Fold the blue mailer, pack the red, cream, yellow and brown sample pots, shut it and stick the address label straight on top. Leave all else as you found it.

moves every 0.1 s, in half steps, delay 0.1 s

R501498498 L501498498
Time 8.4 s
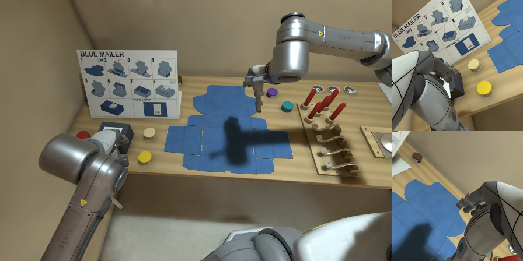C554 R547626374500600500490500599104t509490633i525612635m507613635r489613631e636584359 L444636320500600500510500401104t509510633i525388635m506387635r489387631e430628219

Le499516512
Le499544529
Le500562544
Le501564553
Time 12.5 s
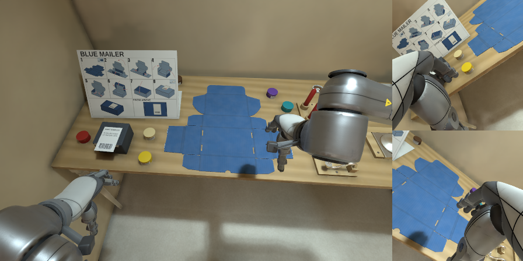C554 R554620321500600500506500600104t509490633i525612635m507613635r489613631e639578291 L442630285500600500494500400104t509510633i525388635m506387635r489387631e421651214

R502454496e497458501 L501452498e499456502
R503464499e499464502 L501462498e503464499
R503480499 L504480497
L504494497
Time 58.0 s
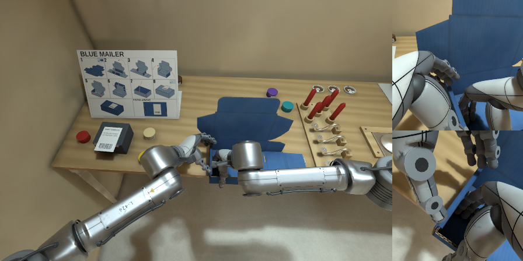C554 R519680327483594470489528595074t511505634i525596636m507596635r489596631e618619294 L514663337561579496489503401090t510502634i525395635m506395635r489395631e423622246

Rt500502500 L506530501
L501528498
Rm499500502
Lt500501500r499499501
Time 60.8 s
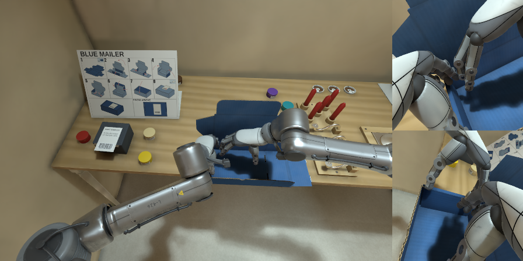C554 R538666336493599489408498538104t509490633i525612635m507613635r489614631e643613293 L516666336526597500492502400091t510503633i525395635m507395635r488395631e429623257

hold
hold
Lm498502501
R500506500 L496518496t501494501i500504500m499504501r501504501
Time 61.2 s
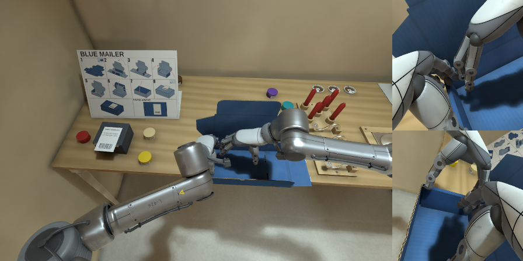C554 R538666337493599489408498538104t509490633i525612635m507613635r489614631e643613293 L516666337525597499492502400091t510503633i525395635m507396635r488395631e429623257

R499526502e490508502 L490496493t501491501i500507501m499507501r501507500
R497542501 L475476496501504494500t502489500i500510500m499511500r500511500
R497546501500502500500 L442470513500514482500t502488500i500510500m500512500r500511500
R500544500 L413474530499522470500t502489500i500510500m500510500r500511500
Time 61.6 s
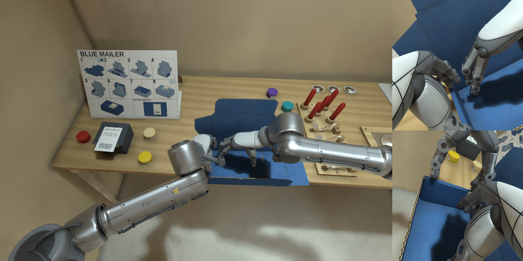C554 R537675338494599489408499539104t509490633i525612635m507613635r489614631e641616293 L507662338533594496485501401067t512490634i525407635m506407635r489407631e425617252

R502540505 L399480545497524465500t502490500i500510500m500510500r500511500
R503538508 L407486561497520465500t500493500i500504500m500502500r500505500e496482496
R502536505 L442492580494514472500t500502500m500501500r500501500e525530539
R501532503 L483500583491510482500t500501500i500502500m500503500r500502500e547548571
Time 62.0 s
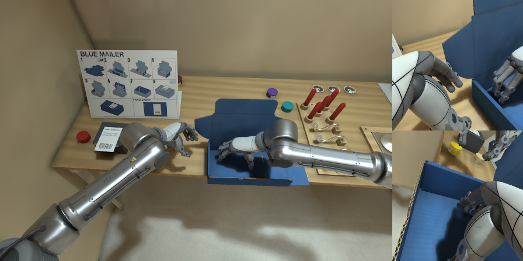C554 R537682339494599489408499539104t509490633i525612635m507613635r489614631e640622292 L492660350551585487472502404054t513483634i525414635m506413635r489414631e424613251

R504526502 L530496556494506490500t500498500m500501500r500502500e544528564
R504522497 L555492521497502496500t501484498i499509499m500504499e529510541
Rm498502501 L538494504t500499500i500501500m500502500e516510522
R503520495 Lt500498500i500502500m500502500e507508508
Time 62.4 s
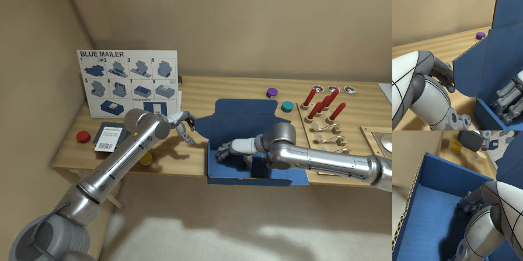C554 R537684339492599490408497539104t509490633i525612635m508612634r489614631e639623292 L500659357555582483469500405041t514476633i524420635m506417635r489416631e430617260

R502520496 L501500503500498500500t499506501i500497500
Rm498502501 Li500499500
hold
Rm497503501
Rt500501500
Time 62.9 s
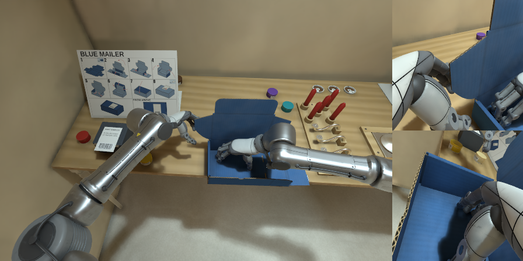C554 R537684339492599491408496539104t509489633i525612635m507611635r489614631e639623292 L500659358555582483470500405048t513481634i525417635m506417635r489416631e430617261

Rm497503502 L500500500
Rt500502500m497504502
L502500501
Rm496504501
Rt500503501m496504501
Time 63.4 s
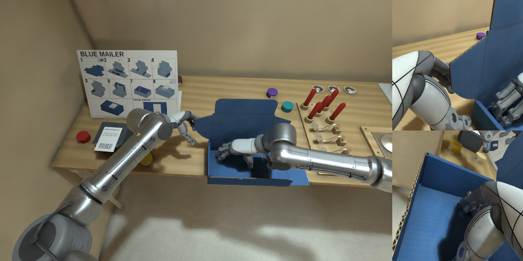C554 R537684339492599491408496538104t509489632i525612635m507611636r489614631e640623292 L500659358555582483470500405048t513481634i525417635m506417635r489416631e430617261

Rt501504501m496505501 L500500500
Rt501505501
hold
hold
Rm496505500
hold
Rm495505500
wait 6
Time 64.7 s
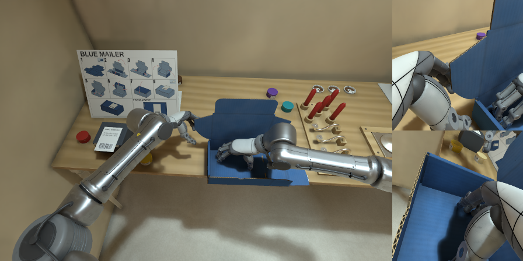C554 R537684339492599491408496538104t509490632i525612635m506614635r489614631e640623292 L500659358555582483470500405048t513481634i525417635m506417635r489416631e430617261

hold
hold
Rm497503501
hold
Rm497502501
hold
hold
hold
Rm498501501
hold
hold
hold
hold
Rm498500501
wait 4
Rm498499501 L497500474500498500500
L495500448500496500500
L498502436500494500500
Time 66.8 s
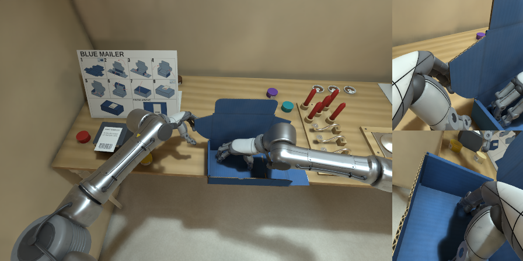C554 R537684339492599491408496539104t509490632i525612635m506614635r489614631e639623292 L499659352555582484472501404049t513481634i525416635m506417635r489416631e427616256

L510506440504490502500
L526506448512484508500i500504500
Rm498499502 L545504455521482513500e487526464
L558500473521484515500i501506500e506566487
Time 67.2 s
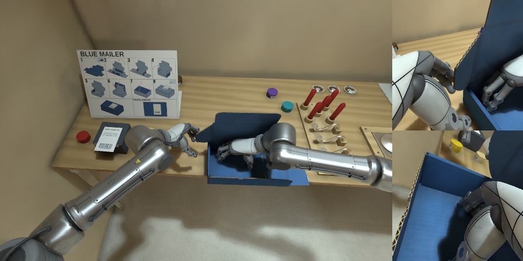C554 R537684339492599491408497539104t509490632i525612635m506614635r489614631e639623292 L502660343552585495481506402050t513481634i524413636m506417635r489416631e421615246

Rm498498502 L555494492519488516500i501506500e520572510
L525492486512494511500
L488492465i501503499
L467494454
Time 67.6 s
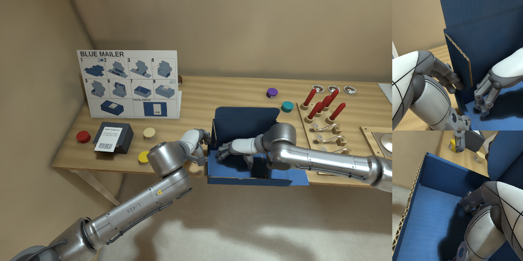C554 R537684340492599491408496539104t509490632i525612635m506613635r489614631e639623292 L508659339543590509488516402047t513481634i524419636m506417635r489416631e421622243

L467494454i501500500
L480496470i501499500
Rm499498501 Li501498500
Li500498500
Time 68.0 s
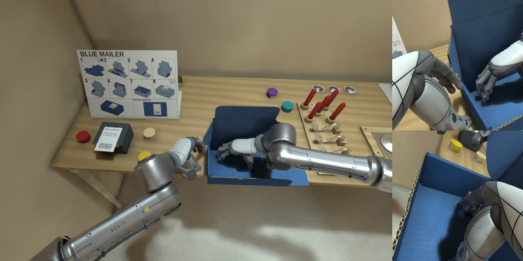C554 R537684339492599491408496539104t509491632i525612635m506614635r489614631e639623292 L503658331544589509487516402047t513482634i526420635m506417635r489416631e418617235

Li499498500
Rm499497502
hold
hold
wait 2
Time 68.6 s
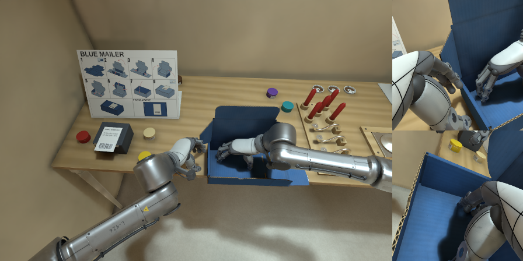C554 R537684340492599491408496539104t509490632i525612635m506613635r489614631e639623292 L503658331544589509487516402048t513482634i525417635m506417635r489416631e418617236

Rm498496502
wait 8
Rm498495502
hold
hold
Rm498495501
hold
hold
hold
hold
Rm498495502
hold
hold
hold
Rm499494503
hold
hold
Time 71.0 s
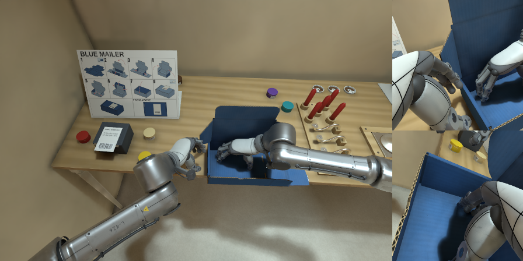C554 R537684340492599491408496539104t509490632i525612635m506613636r489614631e639623292 L503658331544589509487516402048t513482634i525417635m506417635r489416631e418617236

hold
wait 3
Re486546488
Rm498494501e479584476
Re471594468
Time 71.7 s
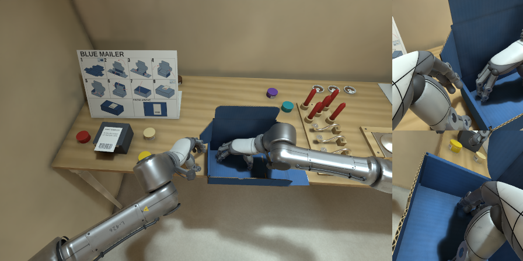C554 R537684340492599491408496539104t509491632i525612635m507613636r489614631e639632289 L503658331544589509487516402048t513482634i525417635m506417635r489416631e418617235

Re462592465
Re454588461
Re447582458
Re439576456
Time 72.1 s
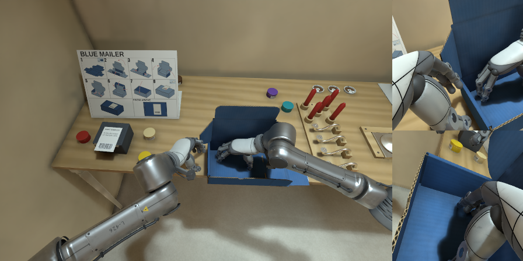C554 R536684340492599491408496538104t509491632i525612635m506613635r489614631e631649281 L502658331544589509487516402048t513482634i525417635m506417635r489416631e418617235

Re433568455
Rm499494502e438552462
hold
hold
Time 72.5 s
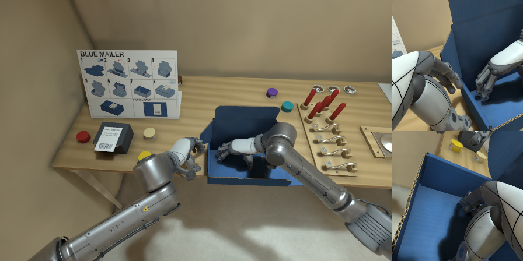C554 R536684340492599491408496538104t509491633i525612635m506613635r489614631e621659275 L502658331544589509487516402048t513482634i525417635m506417635r489416631e418617236

hold
Rm499494502
hold
Rt500504502i500499501r500499500
R504498491t501509502i500494501m500494501r500495500e510492507 L506500487501506503500
R506464483t502511501i500490500m500492500r500492500e537466525 L513498469500514504500
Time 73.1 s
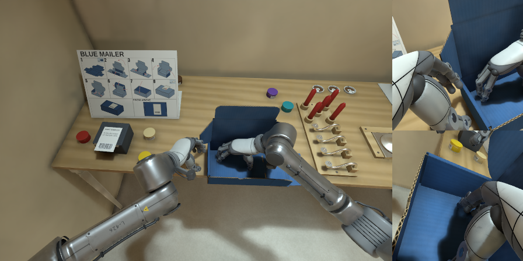C554 R537684339493599490408497539102t509493634i525610636m506613636r489612631e622659275 L503658330543590508485516402048t513482634i525417635m506417635r489416631e418616235

R511422479t502511500i500491500m501489500r500490500e556436544 L519494467500526509500
R515392479t501508499m500491499r500490500e549428545 L521490481500540513500
R529398479496510503500t501508500i500495499m500490500r500490500e541456525 L523494498499546515500
R547416474495526506500t501505500i500492500m500489500r500494500 L528498507501548516500
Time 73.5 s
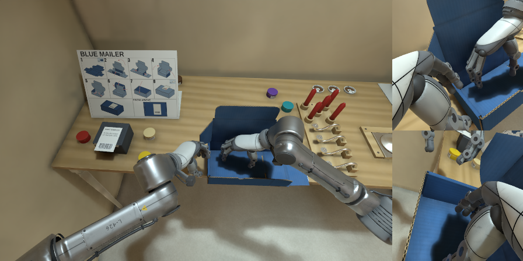C554 R540665335493599490409498542077t511507634i525599636m506599635r489599631e633648282 L507658326536593497459513410048t513482634i525417635m506417635r489416631e418607240

R559442472495540511500t501504500i500496500m500495500r500494500 L544500511504548518500
R564468470494546513500i500496500m500496500r500495500 L561500517507546521500
R567486469494548513500t500506500i500497500 L570504522511544523500
R566490471495548511500t501517499i500490500m500494500 L575506524512544521500
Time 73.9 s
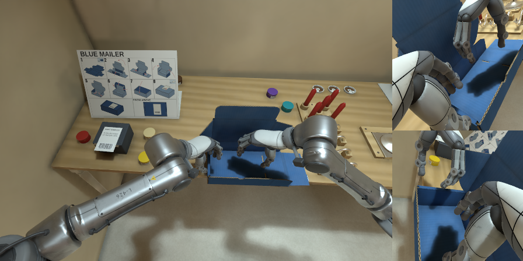C554 R553657329481598490428492569065t512511634i524593636m506592635r489592631e644655275 L518659330519598492429508430048t513482634i525417635m506417635r489416631e426609256

R564490470495548511500t500499500i500499500m500499500 L571518523512540520500
R564492470494550513500i500501500 L565534522511536519500
R564498467492548512500 L546556519509526513500
R563508469493548510500m500501500 L522574513504512504500
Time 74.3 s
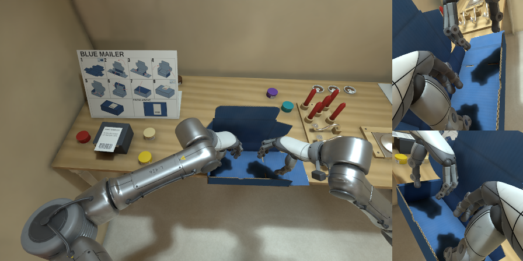C554 R566656323469595495458491590063t512511634i525591636m506590635r489592631e651666265 L530667335504600496412502452048t513482634i525417635m506417635r489416631e438616270

R548532475495538509500t500499500 L505582507
R528562485497522505500 L500580504
R513580493 L499564502
R504582496 L500546500502500501500
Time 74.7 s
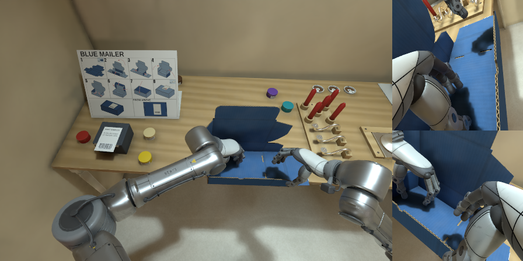C554 R572665320464593500476491597064t512511634i525591636m506591635r489592631e654675252 L531682337505600496412502453048t513482634i525417635m506417635r489416631e441626270

R502560496500502500500 L501524498
R503528499500502500500 L499524497
R501508503
Lt500499501
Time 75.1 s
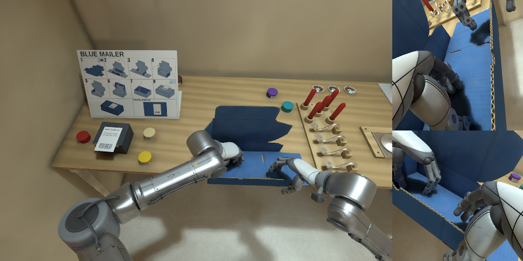C554 R573676320464593500477491597064t512511634i525591636m506591635r489592631e654679247 L531684337503600497412501453049t513482634i525417635m506417635r489416631e441626271

L496524498
Lt500498501
hold
R498498504
Lm500499501
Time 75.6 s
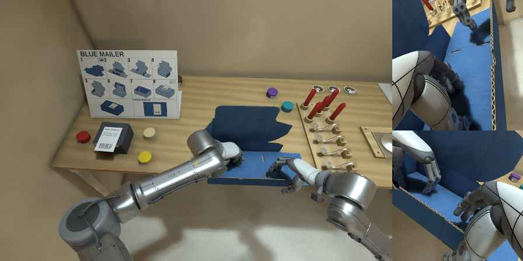C554 R573676320464593500477491597064t512511634i525591636m506591635r489592631e654679248 L531684337503600496412501453049t513482634i525417635m506417635r489416631e442626271

hold
Lt500498501
hold
R500500509500494500500
R503500539500476500500 Lm500499501
R502496564500458500500 Lt500498500
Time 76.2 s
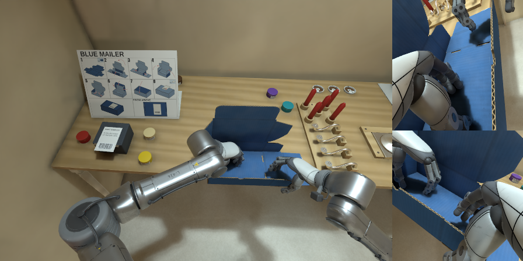C554 R573676323465593497469491595064t512511634i525591636m506591635r489592631e656676251 L531684337503600496412501453048t513481634i525417635m506417635r489416631e442626271

R485492562504448502500
R465490547507448504500
R451492536508454502500t500502500
R442494527506460496500t501503500
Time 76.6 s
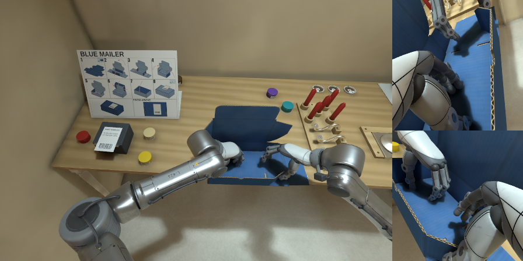C554 R566675333467594487437488577067t512508634i524591636m506591635r489592631e657664264 L531684337503600497412501453048t513482634i525417635m506417635r489416631e441626271

R433496518504472491500t501504500
R437488509505484489500t501505500 Lt500497501m501499502
R462456503504494491500
R499430502499502497500
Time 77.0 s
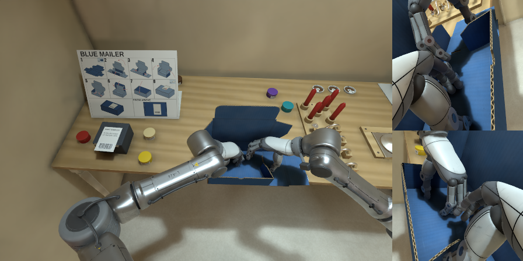C554 R555672336476596486426491566065t512510634i524591636m506591635r489592631e649656274 L531684337503600497412501453048t513482634i525418635m507417635r489416631e441626271

R550444503491512504500
R590474503485522508500 Lt501497500m500499501
R612496505480526508500t500499500 L499526497
R614508508479526507500t500498500
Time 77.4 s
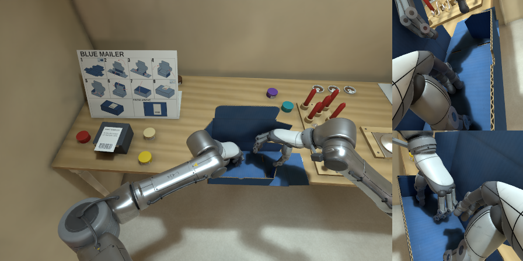C554 R568662336471594482434494575062t512513634i524591636m506591635r489592631e659655271 L531684337503600497412501453048t513482635i525417635m507417636r489416631e441626271

R611522516481524511500
R605536526482520513500 Lt501497499
R592548540485514517500
R570554553487510516500 Lm500498500
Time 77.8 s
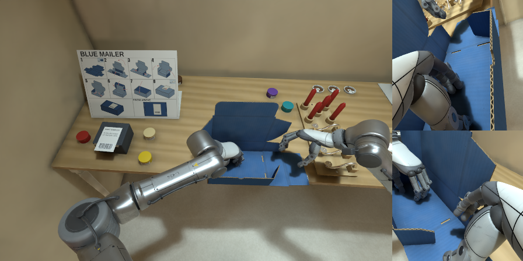C554 R591668340459588475447500585064t512511634i524591636m506591635r489592631e670657263 L531684337503600497412501453048t513482634i525417635m506417635r489416631e441626271

R526550564491508513500
R481536564495508509500 Lt501496501
R451522531499504502500
R441510488504500493500 Lt501496501m500498502
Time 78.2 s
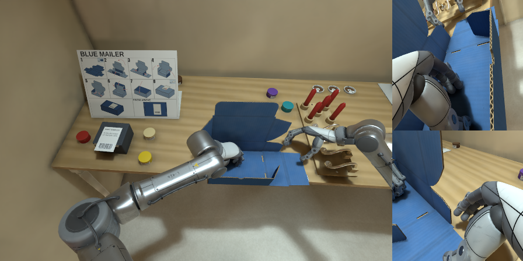C554 R593677352449581472452500588064t512511634i524591636m506591635r489592631e664657266 L531684337503600497412501453049t513482633i525417635m506417635r489416631e441626271

R454500450510500485500e492526480
R468492430513504479500 Lt501496501
R462492429517512475500
R447494440524518474500i501498500
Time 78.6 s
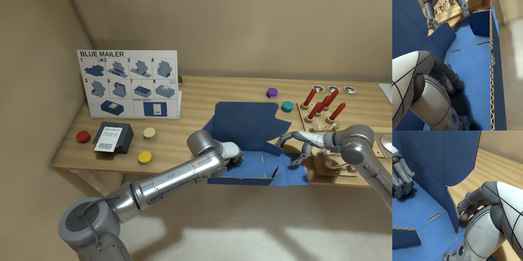C554 R585677342459589480454499589065t512511634i524593636m506591635r489592631e664663261 L531684337503600497412501453048t513482634i525417635m506417635r489416631e441626271

R436496454529524474500
R430496469533526474500i501497500
R428498486533528474500 Lt501496500
R429500498535530475500
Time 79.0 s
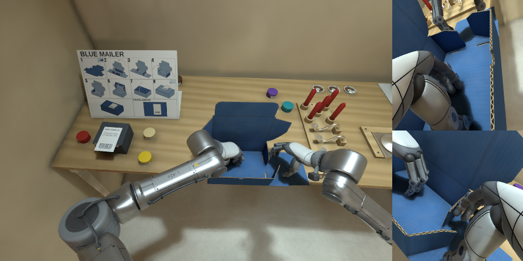C554 R571676334478597511473484595063t512511634i525590636m506591635r489592631e652671258 L531684337503600497412501453048t513481634i525417635m506417635r489416631e441626271

R438504507535532480500
R447506511535534484500i501501499e423518502
R451510518534536490500e438502511
R455512522534534495500i501503500e445496515
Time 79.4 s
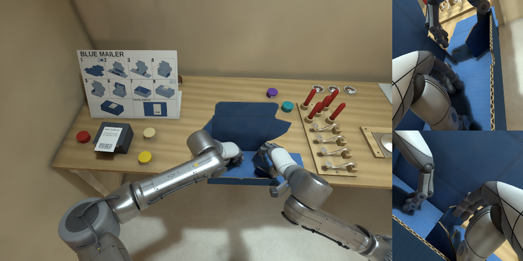C554 R561676337494594535491465593063t512511634i525589635m506591635r489592631e636674259 L531684337503600497412501453048t513482634i525417635m506417635r489416631e441626271

R475508514521522497500i500503500e465498507 Lm501498501
R491504504
Ri500502500 Lt501496500
hold
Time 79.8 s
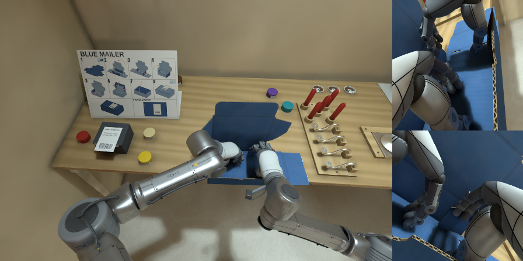C554 R557677340501588547503453588064t512511634i525591635m506591635r489592631e632674260 L531684337503600497412501453048t513481634i525417635m507416635r489416631e441626271

Lm500499501
hold
R501502503i499501500
Rt500499501i499501501
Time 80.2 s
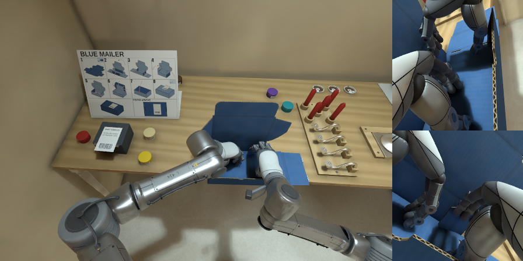C554 R557677340501588547502453588064t512511634i525591635m506591635r489592631e632674260 L531684337503600497412501453048t513481634i525417635m507416635r489416631e441626271

R502502501
hold
Lt501497500
Lm500500501
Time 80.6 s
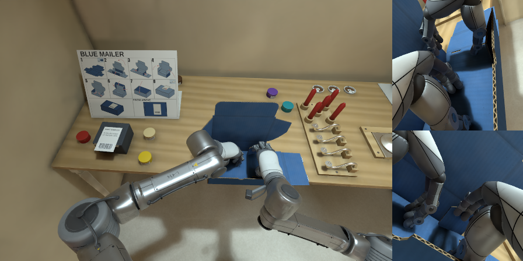C554 R557678340501588547502453588065t512510635i524592636m506591635r489592631e632674260 L531684337503600497412501453048t513481634i525417635m507416635r489416631e441626271

R509480500t500500499
R520446501i500500499
R538428488505506503500e516488513
R556432468513516505500e525500495
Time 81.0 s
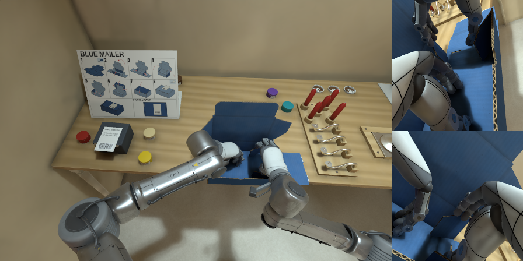C554 R561668339501588548504452588064t512511634i524592635m506591635r489592631e634673262 L531684337503600497412501453048t513482634i525417635m507417635r489416631e441626271

R575446448521526506500i500499500e531518473
R588462432529534508500e536532455
R593476426531538509500e537538445
R595486427531538509500e520554416
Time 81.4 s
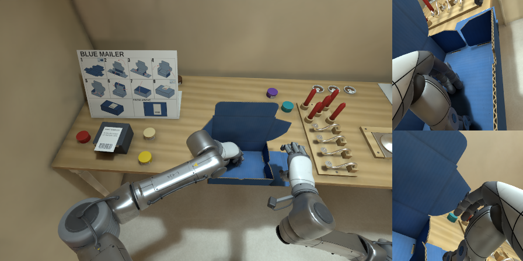C554 R582657324509575566529435570064t512510634i524591635m506591635r489592631e642678253 L531684337503600497412501453048t513482634i525417635m507417635r489416631e441626271

R590518442523530507500e515564386
R577560463514520503500e537548391
R559586480e557526414
R545596491503504499500e556512434
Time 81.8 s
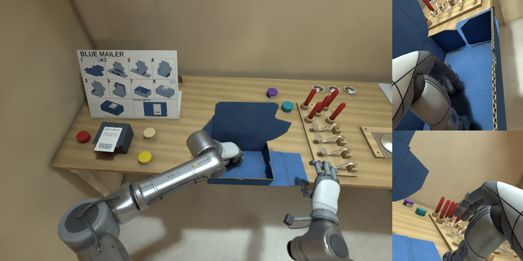C554 R596667317515569571539430560064t512510634i524591635m506591635r489592631e650688232 L531684337503600497412502453048t513482634i525417635m506417635r489416631e441626271

R528592503e539506454
R512582515e521502477 Lt501496501
R503558535
R501528552
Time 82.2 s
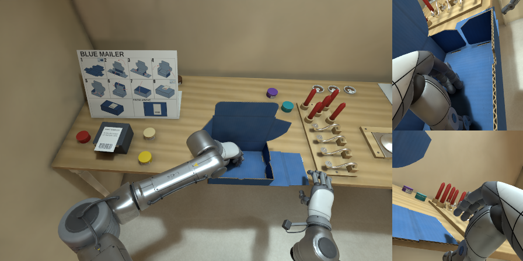C554 R600685322516568571539429559064t512510634i524591635m506591635r489592631e655689226 L531684337503600497412501453048t513481634i525417635m506417636r489416631e441626271

R500508545
R501500521
hold
hold
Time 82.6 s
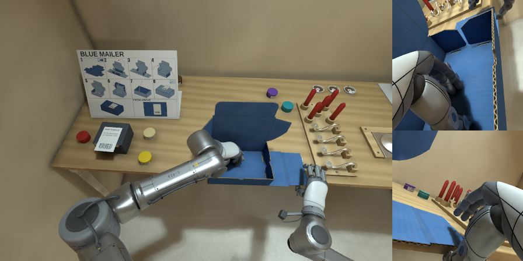C554 R600685326516568571539429559064t512510634i524591635m506591635r489592631e654688229 L531684337503600497412501453048t513482634i525417635m506417635r489416631e441626271

Lm500499500
hold
R504492502498500504500 Lt501496499
R513466506493504519500e493498510
R520442510485508535500e481500515
